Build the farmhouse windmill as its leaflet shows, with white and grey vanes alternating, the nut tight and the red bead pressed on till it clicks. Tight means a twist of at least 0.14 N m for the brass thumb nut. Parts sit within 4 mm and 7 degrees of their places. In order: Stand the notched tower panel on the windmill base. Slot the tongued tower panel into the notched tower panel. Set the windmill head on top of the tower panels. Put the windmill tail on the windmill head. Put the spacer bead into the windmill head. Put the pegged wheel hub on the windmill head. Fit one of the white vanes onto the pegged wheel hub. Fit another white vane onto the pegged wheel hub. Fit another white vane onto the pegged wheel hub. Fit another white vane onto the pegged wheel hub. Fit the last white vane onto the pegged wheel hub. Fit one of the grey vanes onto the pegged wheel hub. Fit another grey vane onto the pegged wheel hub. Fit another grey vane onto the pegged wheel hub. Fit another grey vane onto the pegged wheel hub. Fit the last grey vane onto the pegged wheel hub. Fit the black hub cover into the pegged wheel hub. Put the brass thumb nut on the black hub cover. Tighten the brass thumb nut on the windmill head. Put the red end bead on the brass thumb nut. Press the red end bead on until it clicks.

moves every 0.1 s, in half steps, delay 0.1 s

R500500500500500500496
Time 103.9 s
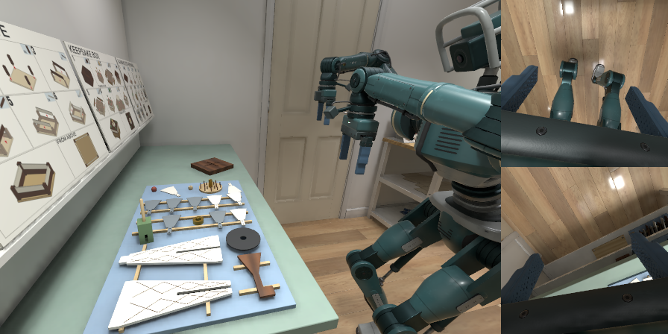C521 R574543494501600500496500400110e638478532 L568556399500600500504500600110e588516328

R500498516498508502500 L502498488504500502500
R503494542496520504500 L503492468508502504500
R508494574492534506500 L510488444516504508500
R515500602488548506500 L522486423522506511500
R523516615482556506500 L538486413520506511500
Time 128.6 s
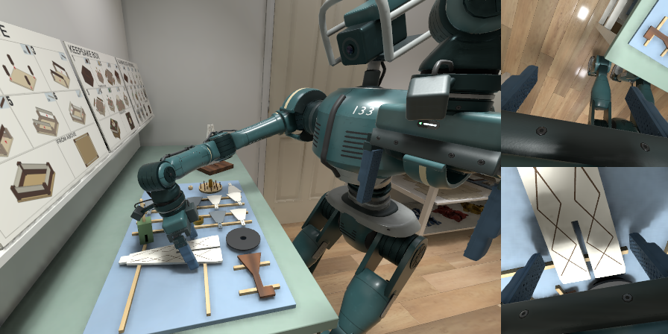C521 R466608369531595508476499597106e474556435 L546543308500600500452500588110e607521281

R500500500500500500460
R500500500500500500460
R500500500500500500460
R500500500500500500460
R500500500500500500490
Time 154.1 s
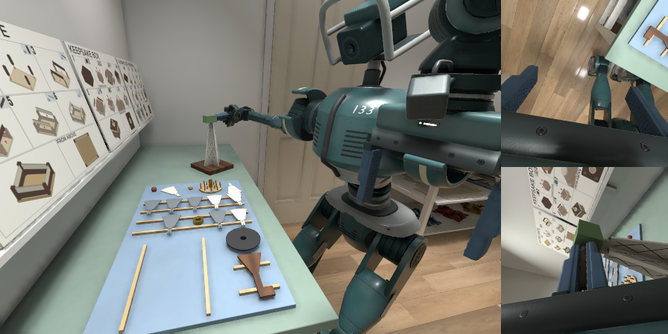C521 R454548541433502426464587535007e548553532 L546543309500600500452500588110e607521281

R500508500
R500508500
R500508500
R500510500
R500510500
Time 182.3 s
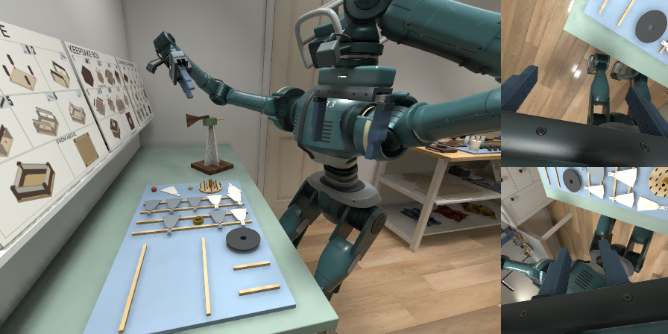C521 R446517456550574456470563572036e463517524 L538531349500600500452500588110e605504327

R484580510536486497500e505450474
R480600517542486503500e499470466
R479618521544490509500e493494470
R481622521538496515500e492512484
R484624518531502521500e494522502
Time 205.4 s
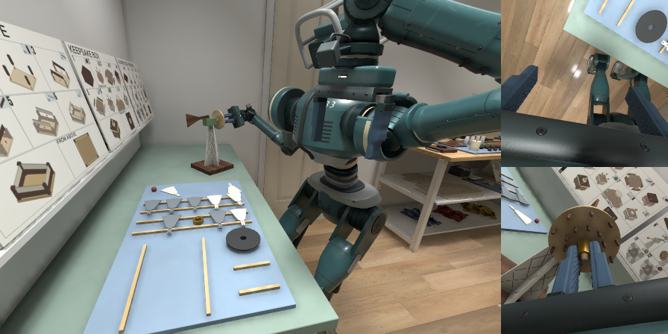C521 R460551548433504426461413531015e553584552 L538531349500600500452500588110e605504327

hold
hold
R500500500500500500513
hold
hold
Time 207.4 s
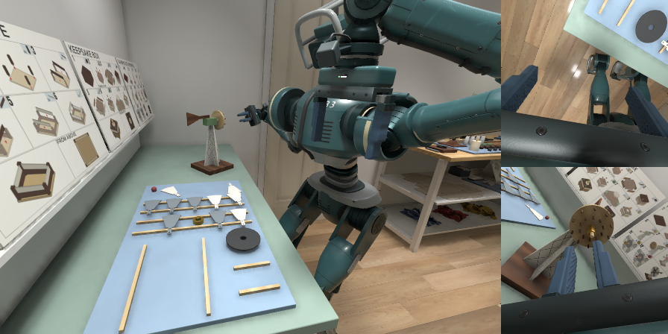C521 R483550564433505426460413531022e562580552 L538531349500600500452500588110e605504327

hold
R500496500 L500496500
R500486500e502484500 L500486500e500486500
R500472500e502468500 L500472500e500470500
R500460500e502458500 L500460500e500458500
R500450500e500454504 L500450500e498456500
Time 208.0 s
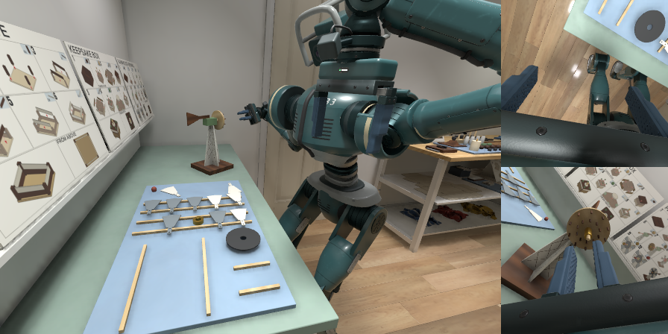C521 R483547564433505426460413530022e562577552 L538528349500600500452500588110e605501327

R500450500e500454504 L500450500e498454500
R500454500e500456502 L500454500e500456500
R500458500e500458500 L500458500e500458500
R500458500e500460500 L500460500e500458500
R500460500e500460500 L500460500e500460500
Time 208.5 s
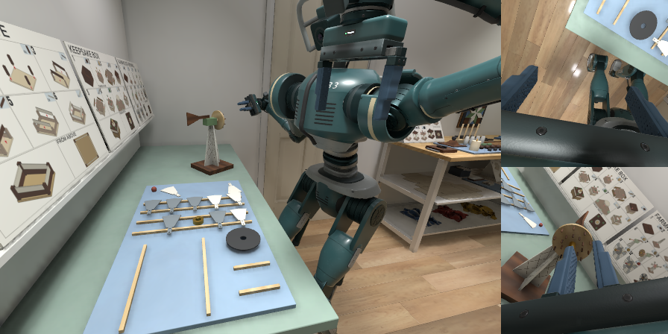C521 R483534564433505426460413530022e562565552 L538515349500600500452500588110e604489327

R500462500e500460500 L500462500e500462500
R500460500e500460500 L500460500e500460500
R500460500e498460500 L500460500e500460500
R500462500e498460500 L500462500e500460500
R500468500e500462496 L500468500e502462498
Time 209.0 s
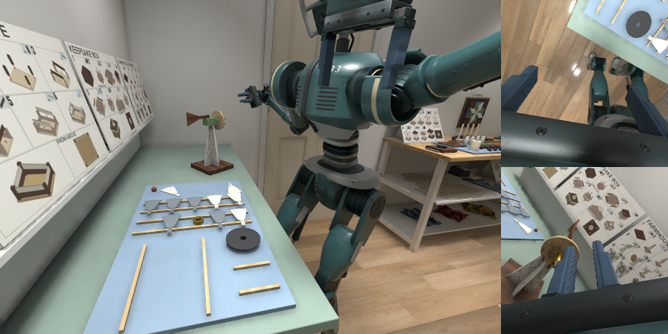C521 R483523564433505426460413530022e562554552 L538504349500600500452500588110e604478327

R500482500e500474496 L500482500e504474498
hold
hold
hold
hold
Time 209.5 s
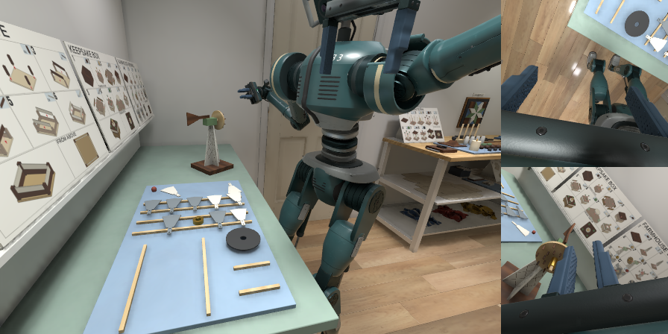C521 R483519564433505426460413530022e562549552 L538500349500600500452500588110e605473326

hold
R501514476512496498500
R503532450526490497500
R504552422540482497500
R503566402550476499500
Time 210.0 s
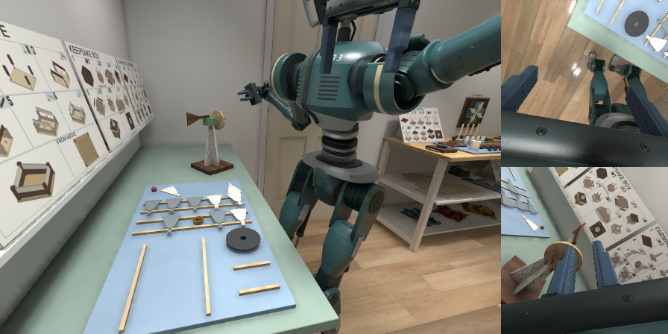C521 R484524557437515424458411517022e564549550 L538500349500600500452500588110e605473327

R501574396556470502500
R499578396556466504500
R499578398554462509500
R497578402554458513500
R495576406552456515500
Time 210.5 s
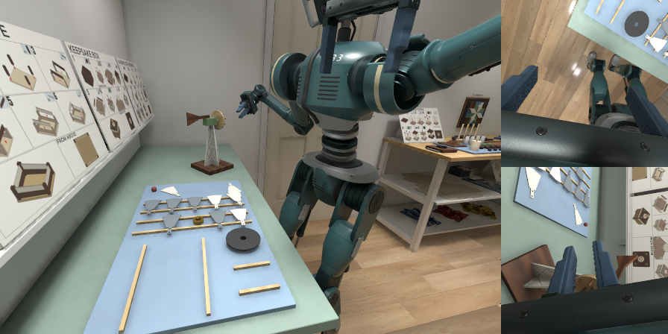C521 R484544530458551425467414460022e566554544 L538500349500600500452500588110e605473327

R494572412548454515500
R494570416546452517500
R492568422545450519500
R492566426541448519500
R492562430538446517500
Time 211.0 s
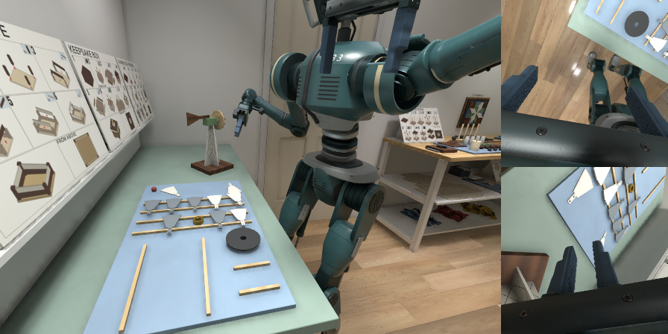C521 R483563507479576438507438422022e562556544 L538500349500600500452500588110e605473327

R492560436539446519500
R492556442539444519500
R491552446534444517500
R491552448534444515500
R493548454534444515500
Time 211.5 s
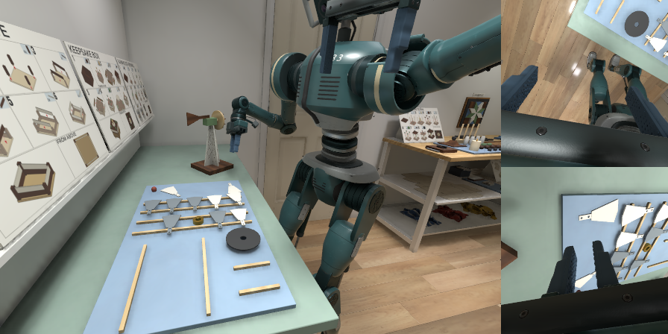C521 R481579491492591459557471423022e546555551 L538500349500600500452500588110e605473327

R495544456532442515500e402492509
R495540460532440513500e400496497
R495536466532442509500e402498485
R497534470534440507500e407502472
R497532472534440507500e419508460
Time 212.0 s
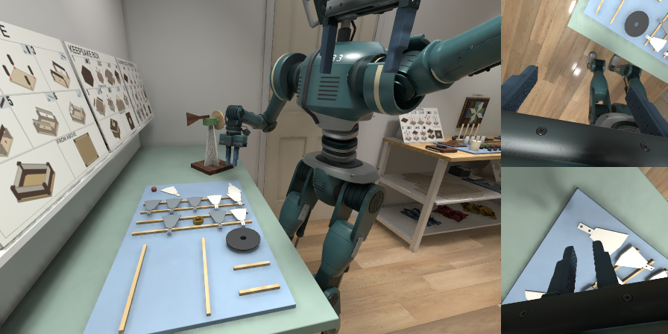C521 R480590480496599486592498461022e520553552 L538500349500600500452500588110e605473327

R499528472534442505500e427510452
R501524474534442501500e421498452
R503520478534442497500e413484454
R504520486534444495500e419480456
R502528496526458495500e451490465
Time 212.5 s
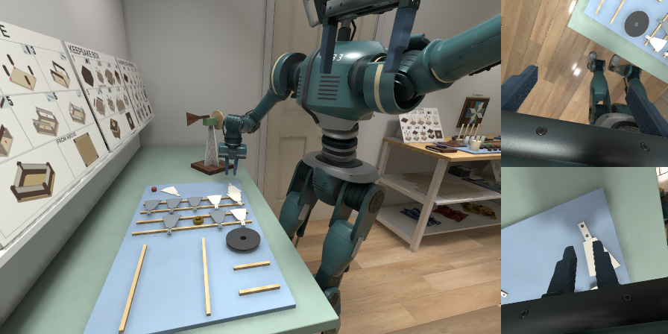C521 R480597474493599515599505516022e498553540 L538500349500600500452500588110e605473327

R502538502518474498500e481500480
R500538506508486498500e500504494
R498528506e506502504
R500516504e504500504
hold
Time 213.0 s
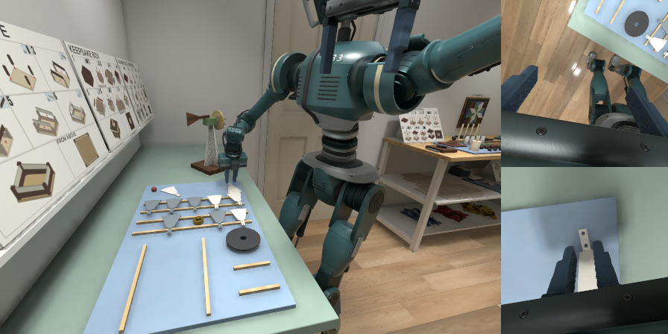C521 R480605474492597525594500533022e492552535 L538500349500600500452500588110e605473327

hold
hold
R500510504
R500518506
R498520506
R498518504
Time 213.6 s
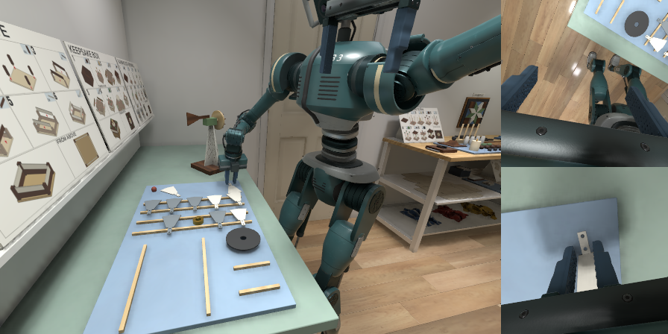C521 R480607475491597524594500533022e493552536 L538500349500600500452500588110e605473327

R500512504
R500504502500500500478
hold
hold
hold
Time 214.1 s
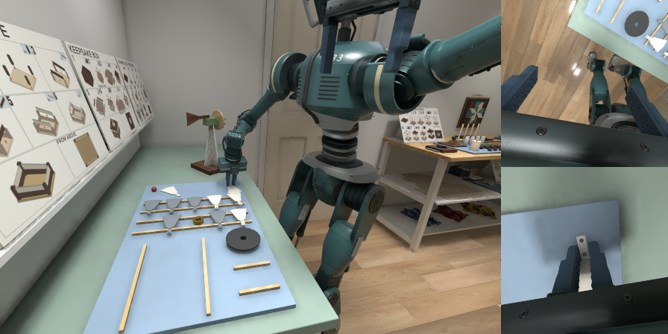C521 R480610476492597524594500533011e493552536 L538500349500600500452500588110e605473327

hold
hold
R500500500
R500484500
R500470500
R500476500
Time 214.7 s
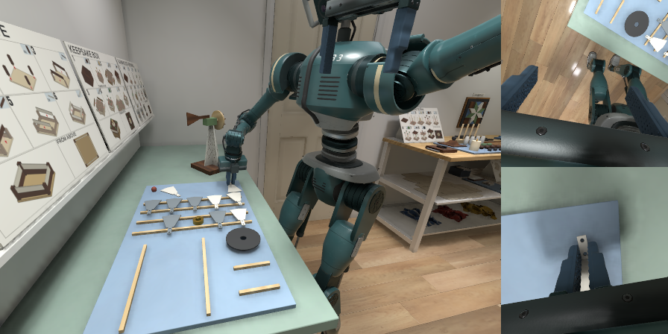C521 R480608476491597524594500533011e493552537 L538500349500600500452500588110e605473327

hold
R500498500
hold
R502500500500502500500
R506500506498514500500
R510498514496530502500
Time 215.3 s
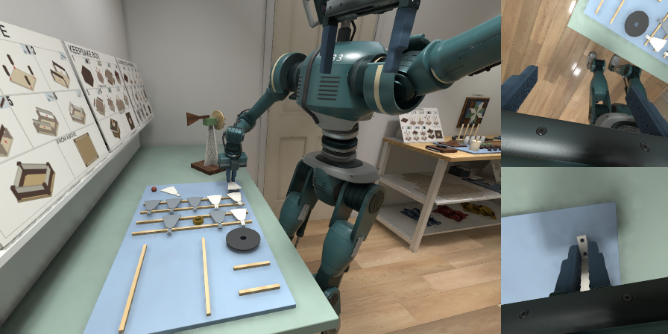C521 R480605476492597524595500532011e493551537 L538500349500600500452500588110e605473327

R519494524496550502500
R523494529496564502500
R525494533496570502500
R525494531498572502500e517482534
R523494531500572502500e513476536
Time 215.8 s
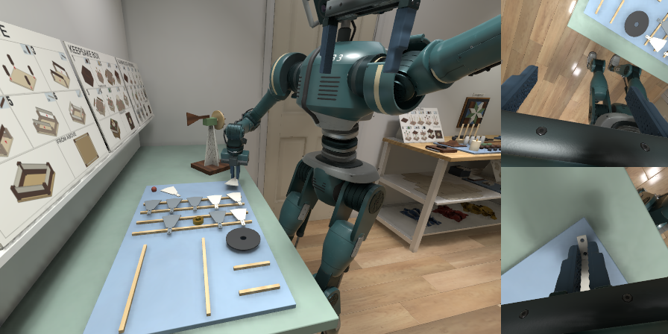C521 R485604483502597522598503479011e499551543 L538500349500600500452500588110e605473327

R521494531500570502500e523482535 L500500500
R521496533500572504500
R519496532500572504500
R517496532502570504500
R517498532502570506500
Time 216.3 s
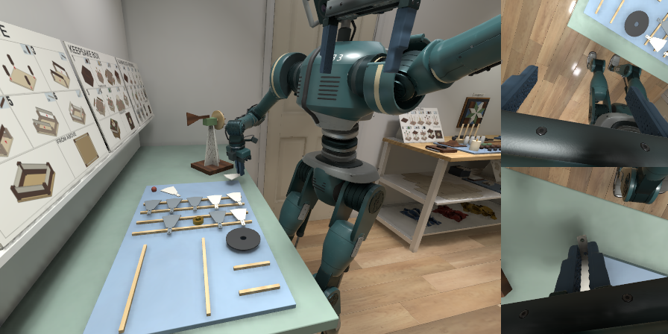C521 R490602491513598517564505424011e505546552 L538500349500600500452500588110e605473327

R517498532502570506500
R515498534502570506500
R513498534502572506500
R511498532502572506500e553480531
R509498534500570506500e565486524
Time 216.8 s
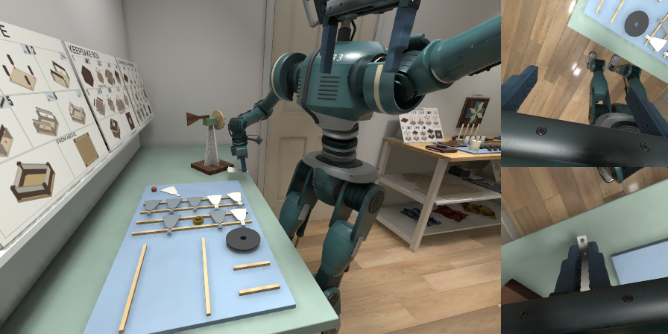C521 R494602500516598510503509400011e515539562 L538500349500600500452500588110e605473327

R507496534500570508500
R505496534498570510500e594506505
R503498534496570510500e606514495
R501498536494570510500
R499496536492568510500
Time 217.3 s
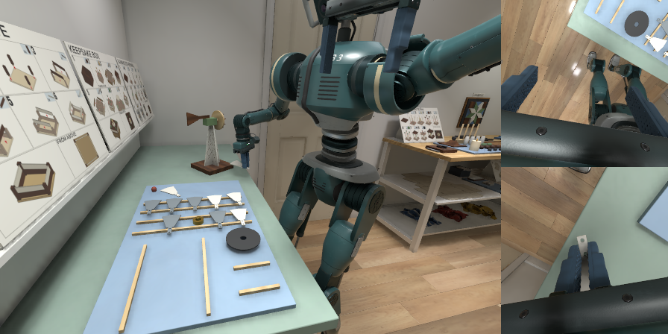C521 R495601509512599499446506416011e537538565 L538500349500600500452500588110e605473327

R495494536488568510500
R493492536484568512500e607522449
R489490538480568513500e608540423
R487488540476566515500e595548405
R483484540472562515500e574544406
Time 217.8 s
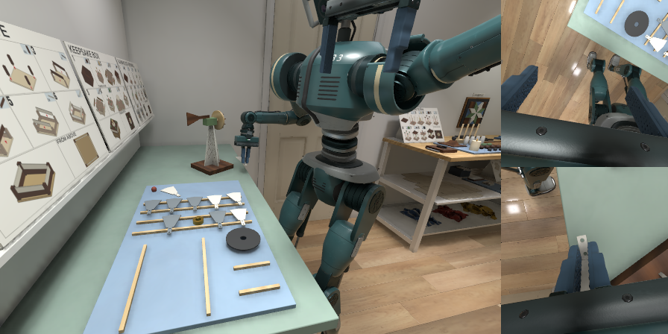C521 R493598520494598481405489472011e566543555 L538500349500600500452500588110e605473327

R479482541468558517500
R475478541460554519500
R471472543455550521500
R469466545451546521500
R467462545447540523500
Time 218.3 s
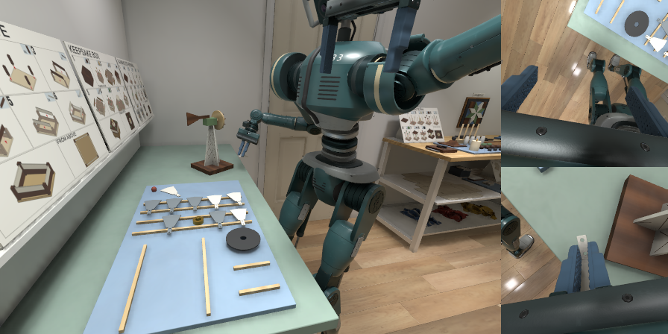C521 R487592531464584459408474528011e579551536 L538500349500600500452500588110e605473327

R465456547443532526500
R463448547441526528500
R463442547439518532500
R463438549437510534500
R463434549437504534500
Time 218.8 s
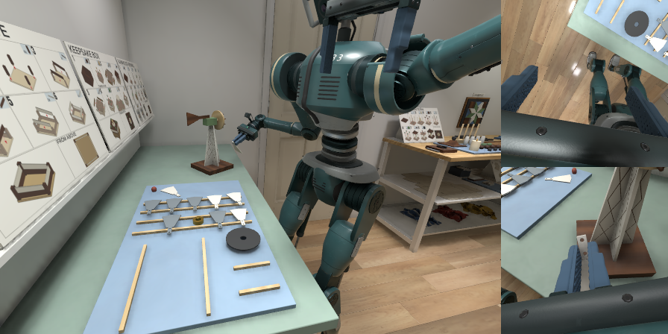C521 R478580542437547438424479561010e574557532 L538500349500600500452500588110e605473327

R463430551439498536500
R465426551441494538500
R465428543445490537500
R464456513465492525500
R463484481
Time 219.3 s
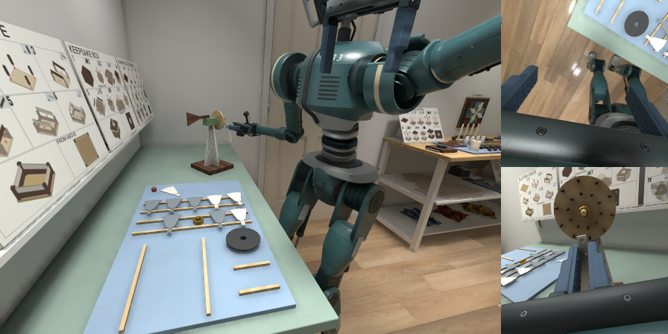C521 R469562555434486426427492567010e554563538 L538500349500600500452500588110e605473327

R469498469
R477500475
R490502488
R496502496
hold
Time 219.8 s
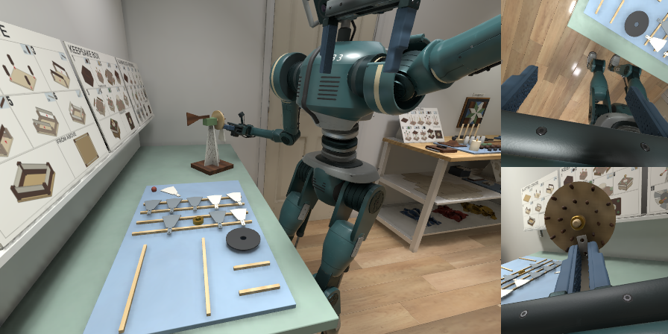C521 R462560550436479426426493567010e549565536 L538500349500600500452500588110e605473327

hold
R500502498498500502500
R498502496496500502500
R496504494494500502500
R494504492494500504500
R494502492
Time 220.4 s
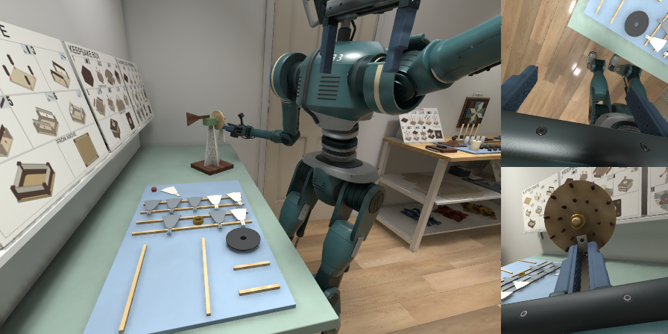C521 R461560549436476427426494567010e548566535 L538500349500600500452500588110e605473327

R494500496
R496500496
R496500496
R496500496
R496500496
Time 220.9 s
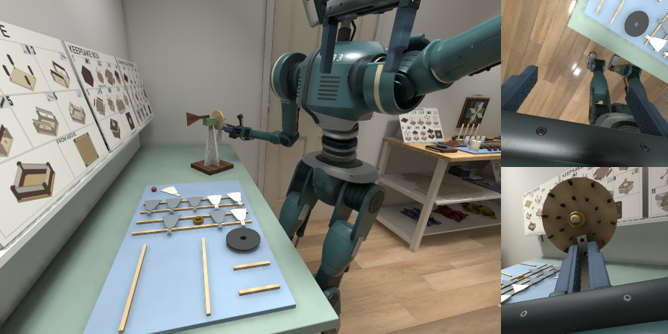C521 R460561548436474427426494567010e547567534 L538500349500600500452500588110e605473327

hold
R498500498
hold
hold
hold
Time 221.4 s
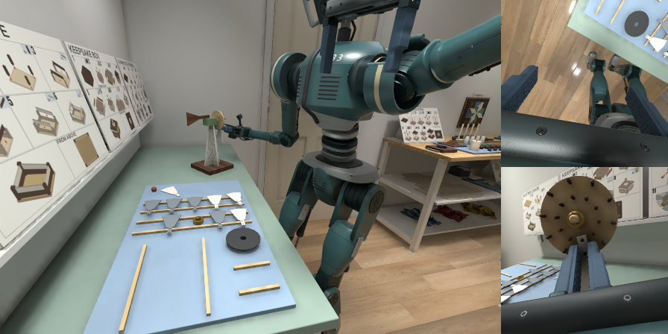C521 R459561547436474427426494567010e547567534 L538500349500600500452500588110e605473327

R498500496
R494500492
R492500492
R494500494
R496500496
R498500498500500500510
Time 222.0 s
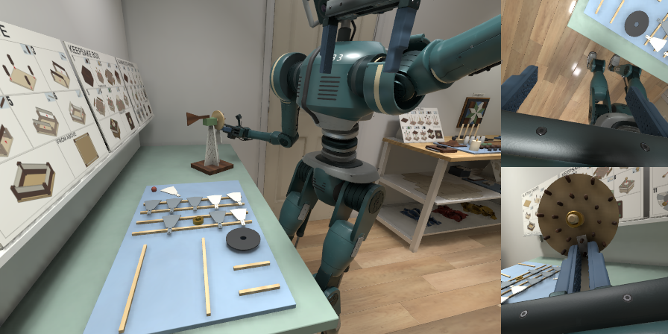C521 R458561545436474427426494567010e546568533 L538500349500600500452500588110e605473327

R500500500500500500507
hold
hold
hold
R506500506
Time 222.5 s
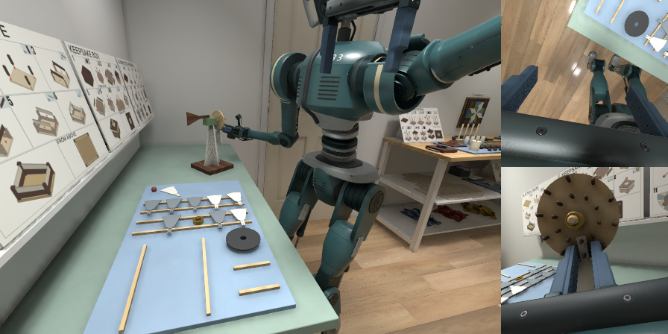C521 R458561545436474427426494567017e546568533 L538500349500600500452500588110e605473327

R514500516
R525502523
R535506523502498498505
R556530496512492488500
R575556462521484477500
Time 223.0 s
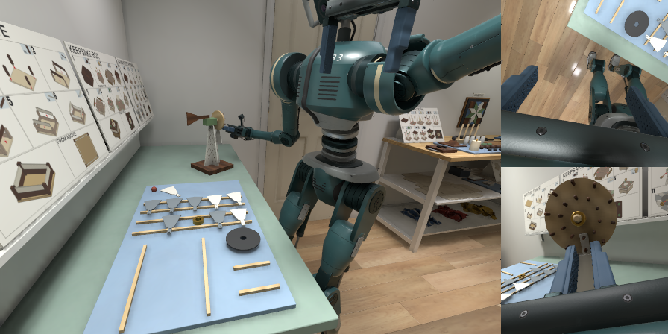C521 R463561549436475427426494567020e548566535 L538500349500600500452500588110e605473327

R582568434529480471500
R578566422533478471500
R570560408535474473500
R561552398539472475500
R547542391541472477500
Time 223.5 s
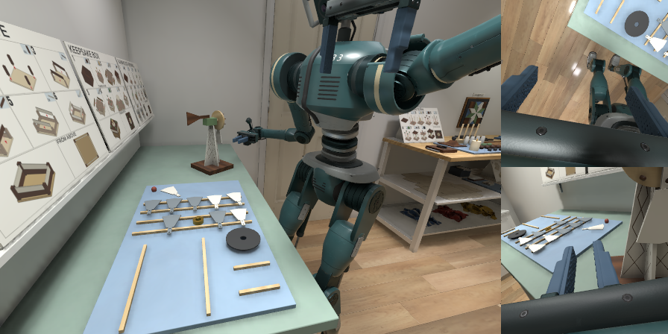C521 R483577533449510415414497551022e567561532 L538500349500600500452500588110e605473327

R535532385541470479500
R521522381542470483500
R511516382542470485500
R503510380540470489500e484508506
R495506382540470493500e460522509
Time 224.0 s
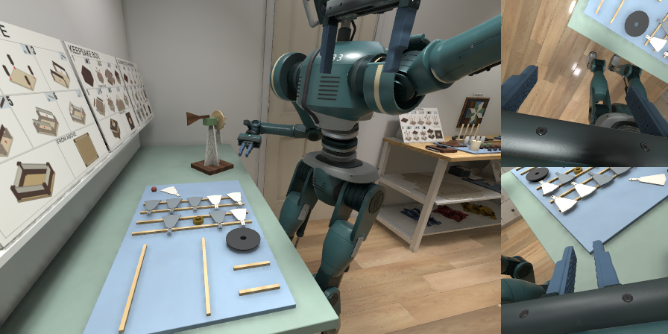C521 R492585503477550416403499525022e577557529 L538500349500600500452500588110e605473327

R489504384538472495500
R489506386538472497500
R487508386538470501500
R487508388538470501500
R489512390538470503500e369548456
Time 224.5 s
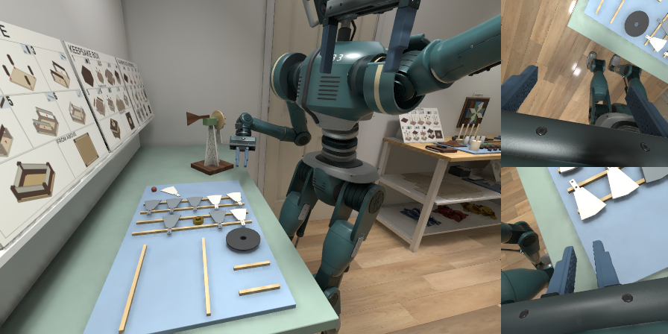C521 R490588472500577436400498498022e558566531 L538500349500600500452500588110e605473327

R493518388538470505500
R497526388538470505500e366524432
R501532398536470507500e378510431
R504542426528478505500e428504442
R507548450516488504500
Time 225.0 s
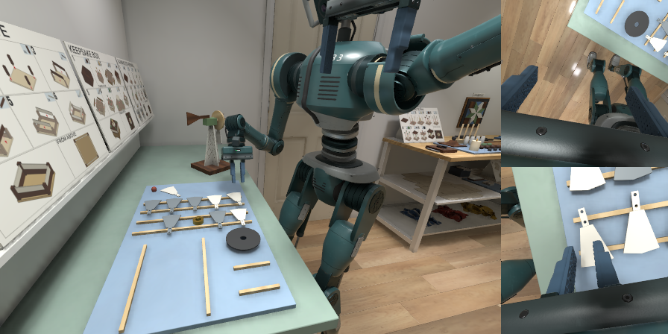C521 R489593445509593465404499472022e524574515 L538500349500600500452500588110e605473327

R507542474
R506530488500498500500
R502516496
hold
hold
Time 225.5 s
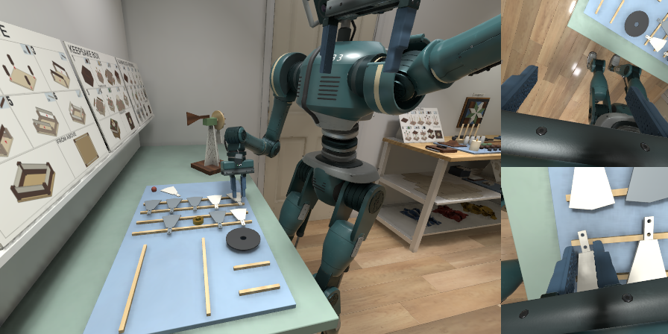C521 R491603435509597476407500464022e521574509 L538500349500600500452500588110e605473327

hold
R500510500
R502520498
R502522496
R502518494500500502500
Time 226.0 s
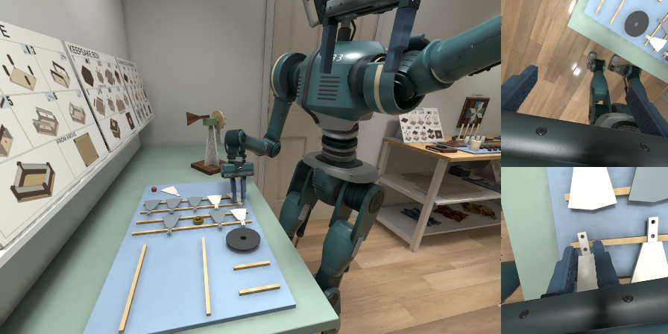C521 R491606435509597476407500464022e522575510 L538500349500600500452500588110e605473327

R502512498
R500504500500500500478
hold
hold
hold
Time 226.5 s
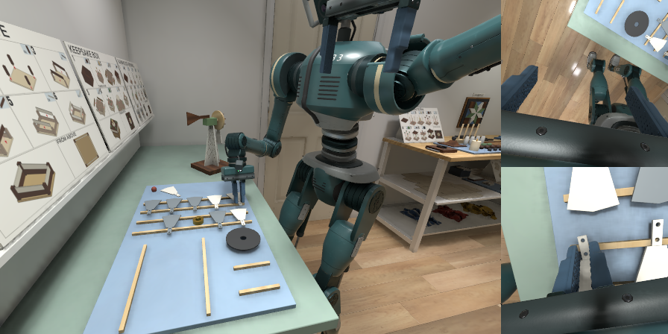C521 R491608435509597476407500464011e523575510 L538500349500600500452500588110e605473327

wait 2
R500498500
R500488500
R500476504498502500500
R497456526484504496500
R495442554468506493500
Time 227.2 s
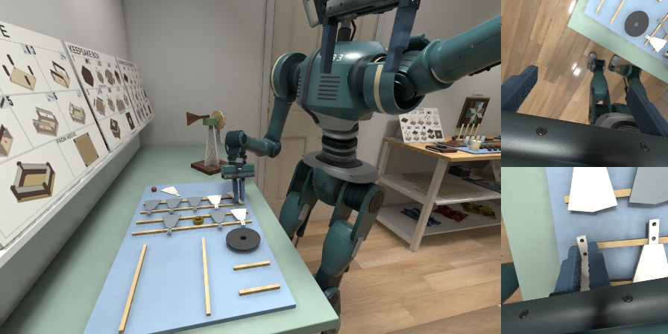C521 R491605435508597475406499465011e523575510 L538500349500600500452500588110e605473327

R496438580458506493500
R499440594456508495500
R501446602458506499500
R503452606460506501500
R505458608462506505500
